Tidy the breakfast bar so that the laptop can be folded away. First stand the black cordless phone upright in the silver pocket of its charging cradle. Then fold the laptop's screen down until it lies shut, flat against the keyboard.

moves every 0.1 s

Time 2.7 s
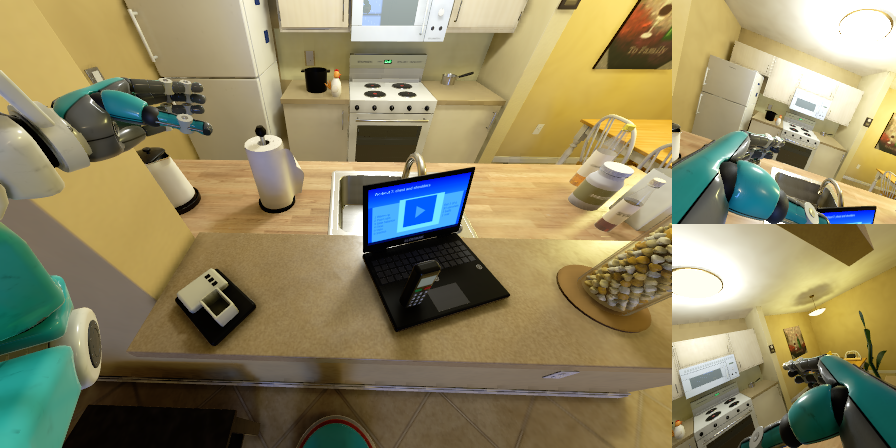C546 R565490309477514596591468527063t510492581i514569582m503570583r492570580l481569568e585533255 L467520305587521544542512410063t510508581i514431582m503430583r492430580l481431568e426564263

R499499498 L500500498
L505504498502502504500
L514510499505506511500
R500500499 L523517499507510517500
L530521499509512521500
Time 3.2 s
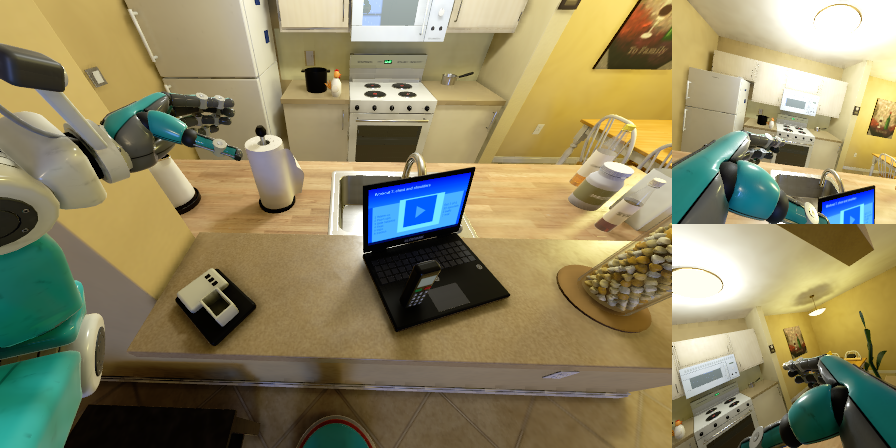C546 R565490309477515596591469527063t510492581i514569582m503570583r492570580l481569568e585533256 L475526305586534537529525408063t510508581i514431582m503430583r492430580l481431568e427565263

L533523498510513523500
L533524497510514524500
L533525496509514524500
L533525494510514524500
L534525494510513524500
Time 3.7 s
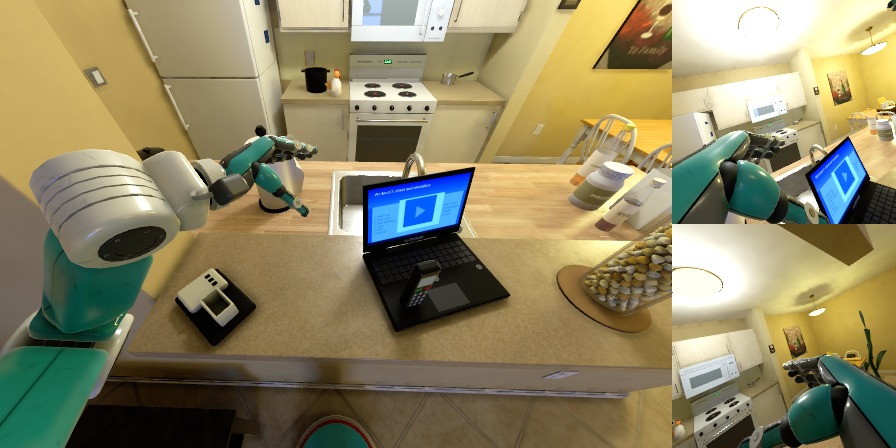C546 R565490309477515596591469527063t510492581i514569582m503570583r492570580l481569568e585533255 L493540304572565525489547412063t510508581i514431582m503430583r492430580l481431568e431566266

L534524494510513524500
L534524495510514524500
L534524496510514523500
L534525496509513523500
L533525495509513524500
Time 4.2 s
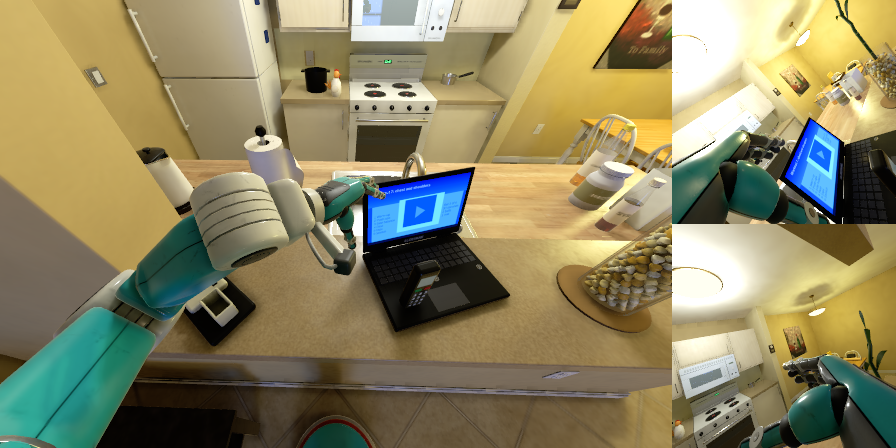C546 R565490309477515596591469527063t510492581i514569582m503570583r492570580l481569568e585533255 L511554302544586525447547429063t510508581i514431582m503430583r492430580l481431568e441564274

L533525495510514524500
L534525495510514523500
L534525495510513523500
L533525495510513524500
L533525495510514524500
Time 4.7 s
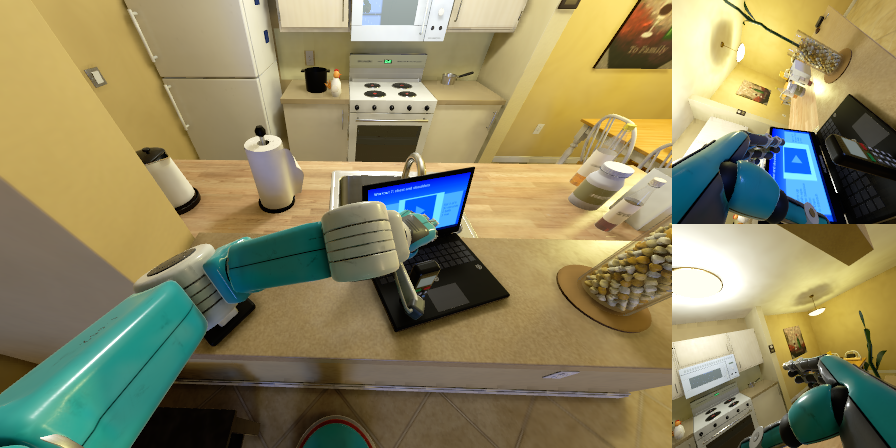C546 R565490309477515596591469527063t510492581i514569582m503570583r492570580l481569568e585533255 L529568301510593535415526454063t510508581i514431582m503430583r492430580l481431568e458560280

L533525495510514523500
L530524494509512521500e536487502
L527521495508511519500e533480502
L518514496505508513500e524480502
L508507497503504507500e513487501
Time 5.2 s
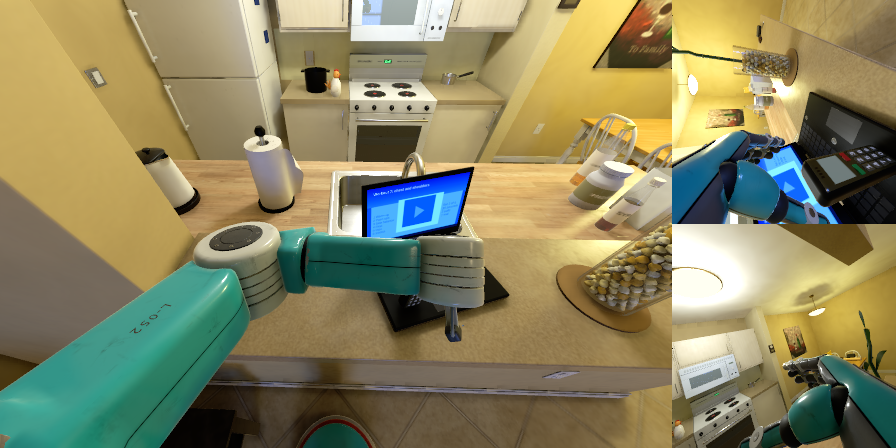C546 R565490309477515596591469527063t510492581i514569582m503570583r492570580l481569568e584533256 L542579299488587548403501474063t510508581i514431582m503430583r492430580l481431568e474552282

R497499498 L501502498e506494500
hold
hold
hold
hold
hold
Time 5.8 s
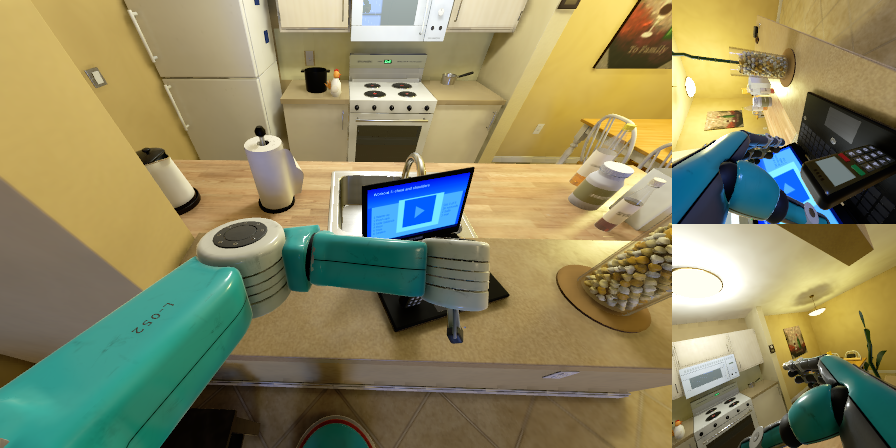C546 R565490309477515596591469527063t510492581i514569582m503570583r492570580l481569568e584533255 L542580299487587548403500474063t510508581i514431582m503430583r492430580l481431568e476551282

hold
L497499498
hold
L498499498
hold
hold
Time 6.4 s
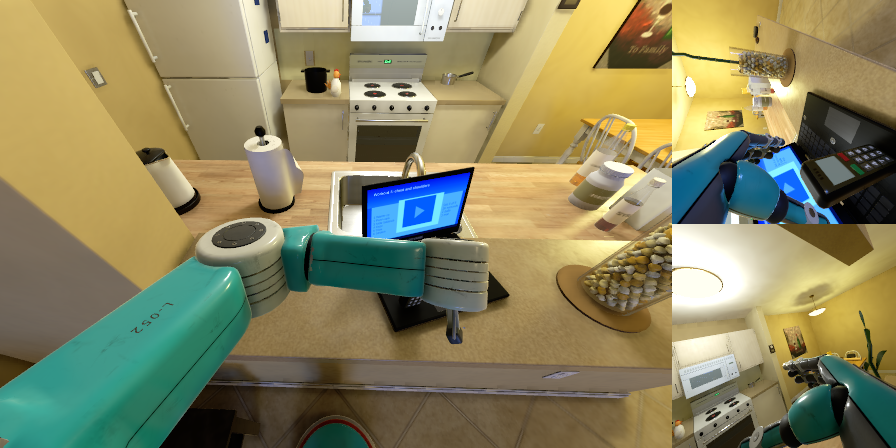C546 R565490309477515596591469527063t510492581i514569582m503570583r492570580l481569568e584533255 L542580299487587548403500474063t510508581i514431582m503430583r492430580l481431568e476551282

L497508502
L495517507
L495520509
L495519508
L496518508
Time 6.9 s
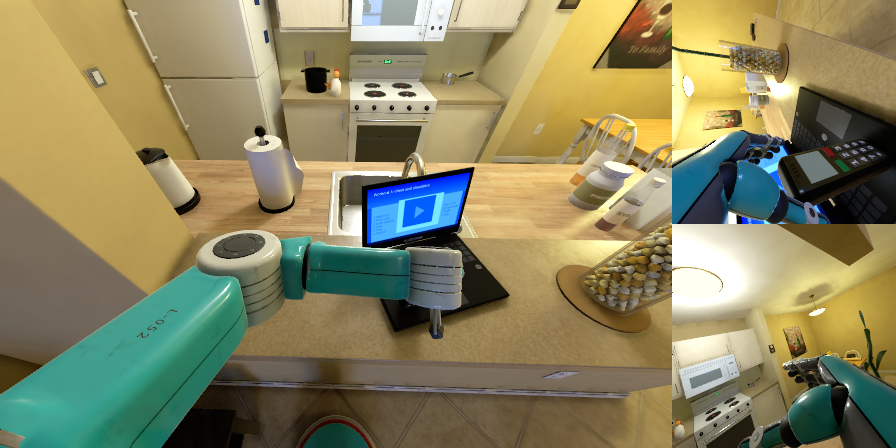C546 R565490309477515596591469527063t510492581i514569582m503570583r492570580l481569568e584533255 L541588303487587548403500474063t510508581i514431582m503430583r492430580l481431568e474555281

L496516507
L497511504
L498505501
L498501499
hold
hold
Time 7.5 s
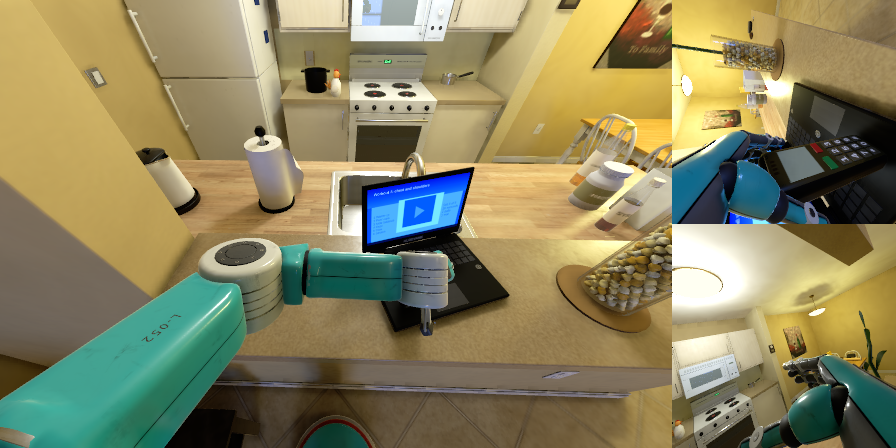C546 R565490309477515596591469527063t510492581i514569582m503570583r492570580l481569568e584533255 L540593305487587548403500474063t510508581i514431582m503430583r492430580l481431568e473557280

hold
Lt502491501i500501500m500510500
Lt503483501i500509502m500515500
Lt503480501i500512503m500514500
Li500514502m500512500
Lt501485499i500510501m500512500
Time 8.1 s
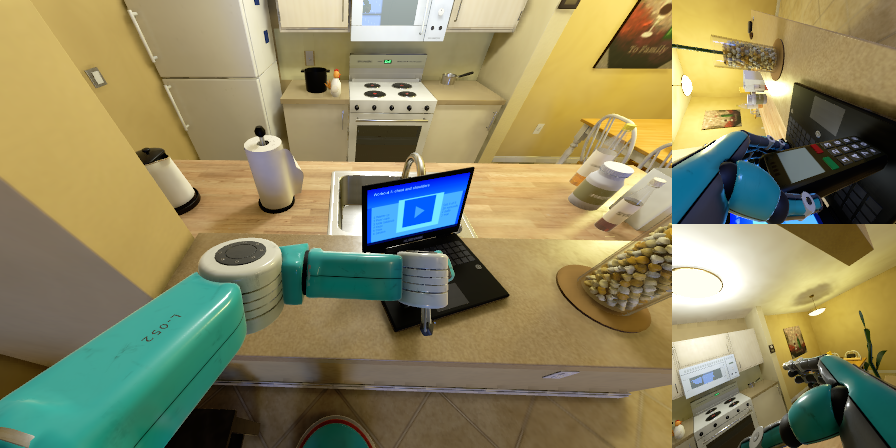C546 R565490309477515596591469527063t510492581i514569582m503570583r492570580l481569568e584533255 L540593305487587548403500474045t513496583i514440584m502442583r492430580l481431568e473557280

Lt502478497m500512499
Lt502477496i501504500m500514497
Lt501477496
Li500505501
L499500499t500479497
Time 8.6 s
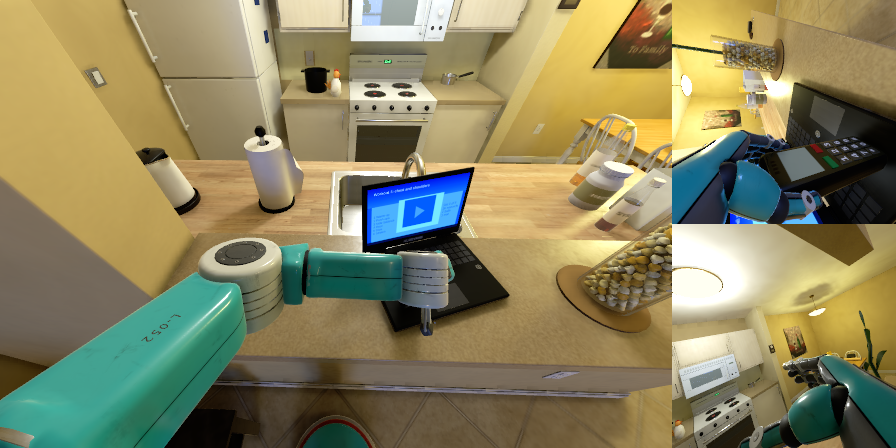C546 R565490309477515596591469527063t510492581i514569582m503570583r492570580l481569568e584533255 L540593305487587548403500474043t514495583i515440584m502443584r492430580l481431568e474557280

hold
hold
L494486499500501500500
L487475499500503500500
L470476498500507499500
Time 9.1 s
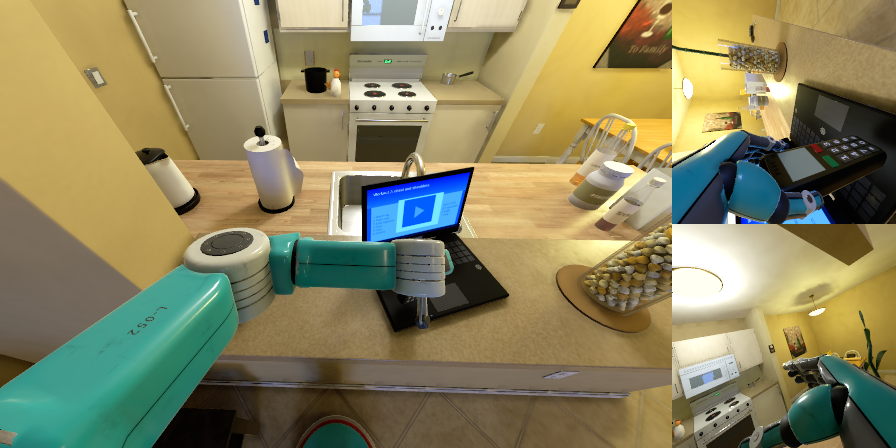C546 R565490309477515596591469527063t510492581i514569582m503570583r492570580l481569568e584533255 L536586305489587548403500478044t514495583i514439584m501443584r492430580l481431568e470554282

L453483497500511499500
L445488496500513500500e442488502
L444491496500514500500e442486495
L444492496500514500500e442486487
L445492496500514500500e446483481
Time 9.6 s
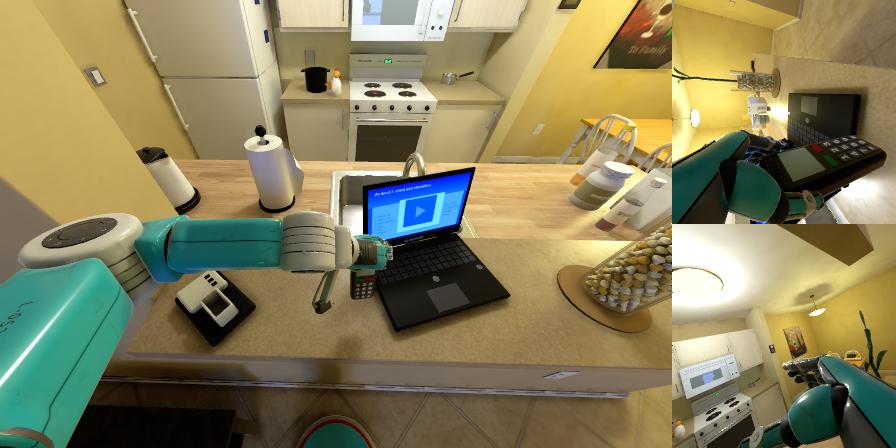C546 R565490308477514596591468527063t510492581i514569582m503570583r492570580l481569568e585533255 L509581304501587550400500502044t515495583i514439584m501443584r492430580l481431568e441548281

L445493496500514501500
L444494497500514501500
L444494497500514500500
L444494498500513499500
L444495498500513500500
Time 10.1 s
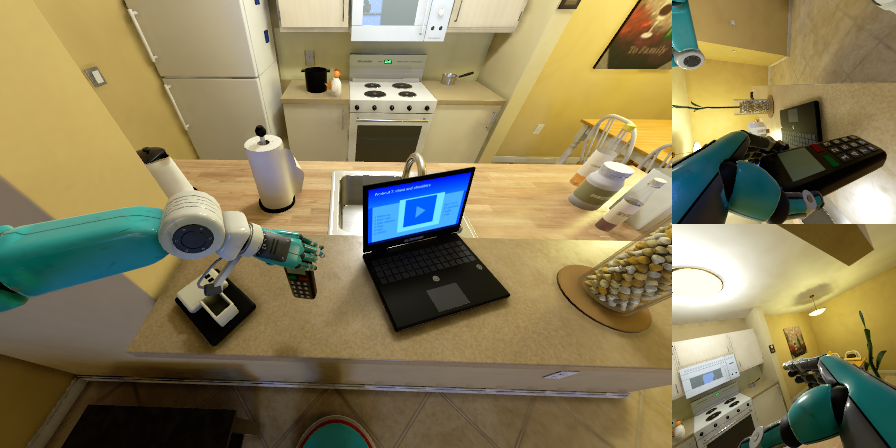C546 R565490309477515596591469527063t510492581i514569582m503570583r492570580l481569568e585533255 L480578303513587548404500527044t515495583i514439584m501443584r492430580l481431568e418540264

L444496497500514500500
L444498497500514500500
L444500498500514500500
L445501497500514500500
L446501497500514499500
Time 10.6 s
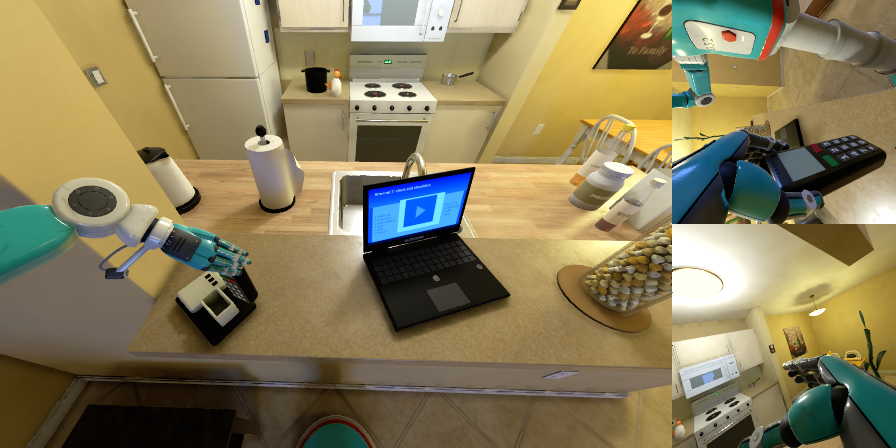C546 R565490309477515596591468527063t510492581i514569582m503570583r492570580l481569568e585533255 L451577302526587543414500551044t515495583i514439584m501443584r492430580l481431568e410539251

L451502497500513500500
L459502498500510500500
L474502498500506500500
L488501498500503501500
hold
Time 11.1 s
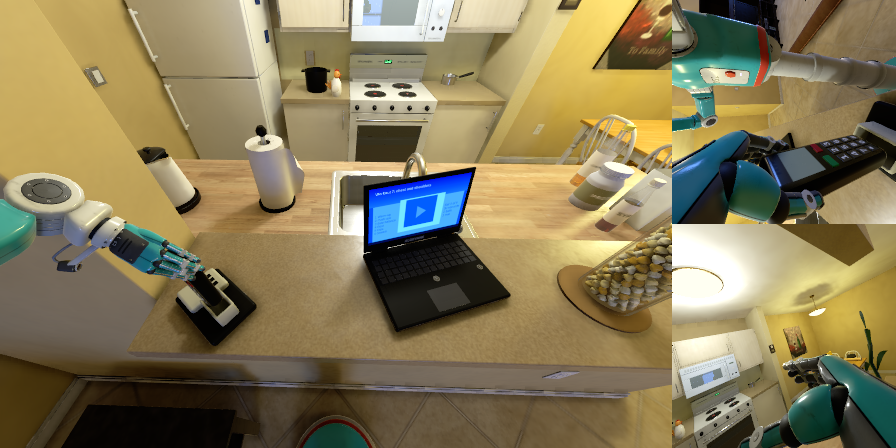C546 R565490309477515596591468527063t510492581i514569582m503570583r492570580l481569568e586533255 L436578302531587539422500562044t515495583i514439584m501443584r492430580l481431568e410540250

hold
hold
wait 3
L502499499
hold
L502499498
